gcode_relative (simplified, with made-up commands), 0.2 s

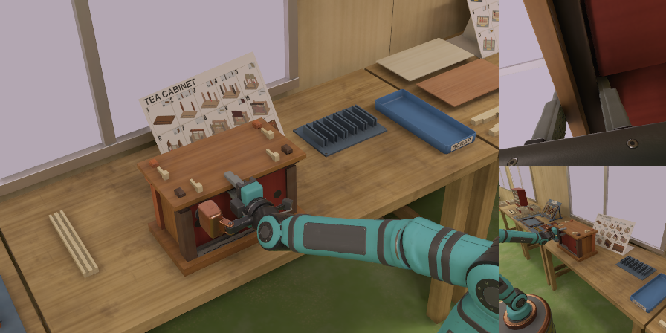R 597 178 1012, 99 16 0, 0 1 -100, 32. Base. Camera -668 596 2042, 75 -28 -59, -38 -92 -5

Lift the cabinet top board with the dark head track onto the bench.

G91 G1 X0.3 Y-0.3 Z14.4 A0.0 B0.0 C0.0 S0.0
